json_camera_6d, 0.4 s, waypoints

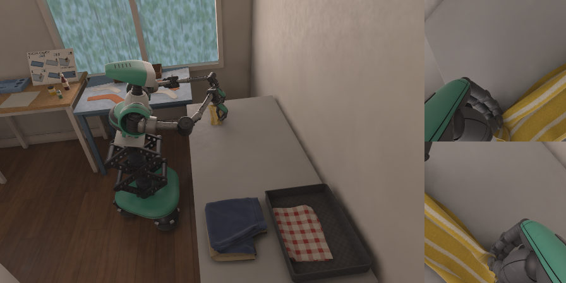R 51 -170 2037, -25 79 56, 95 7 32, 0, tips 16 47 121, 20 60 126, 4 56 125, -13 50 122, -27 52 109. L 43 -290 2200, -28 75 59, -96 -20 -20, 0, tips 17 -48 121, 20 -61 126, 4 -53 123, -12 -52 122, -28 -54 109. Base. Camera 1173, -6 -78 -62
{"right": {"position": [0.051, -0.170, 2.037], "rotation": [-0.208, -0.609, 0.766, 0.946, 0.073, 0.315], "gripper": 0.000, "thumb": [0.016, 0.047, 0.121], "index": [0.020, 0.060, 0.126], "middle": [0.004, 0.056, 0.125], "ring": [-0.013, 0.050, 0.122], "little": [-0.027, 0.052, 0.109]}, "left": {"position": [0.043, -0.290, 2.200], "rotation": [0.036, 0.627, -0.778, -0.959, -0.198, -0.204], "gripper": 0.000, "thumb": [0.017, -0.048, 0.121], "index": [0.020, -0.061, 0.126], "middle": [0.004, -0.053, 0.123], "ring": [-0.012, -0.052, 0.122], "little": [-0.028, -0.054, 0.109]}, "base": [0.000, 0.000, 0.000]}

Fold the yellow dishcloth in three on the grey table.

{"right": {"position": [0.037, -0.170, 2.034], "rotation": [-0.208, -0.608, 0.766, 0.955, 0.043, 0.294], "gripper": 0.000, "thumb": [0.018, 0.066, 0.112], "index": [0.020, 0.041, 0.119], "middle": [0.005, 0.049, 0.122], "ring": [-0.013, 0.050, 0.122], "little": [-0.027, 0.052, 0.109]}, "left": {"position": [0.038, -0.291, 2.199], "rotation": [0.036, 0.628, -0.777, -0.964, -0.182, -0.193], "gripper": 0.000, "thumb": [0.019, -0.067, 0.111], "index": [0.020, -0.042, 0.119], "middle": [0.005, -0.049, 0.121], "ring": [-0.012, -0.052, 0.122], "little": [-0.028, -0.054, 0.109]}, "base": [0.000, 0.000, 0.000]}
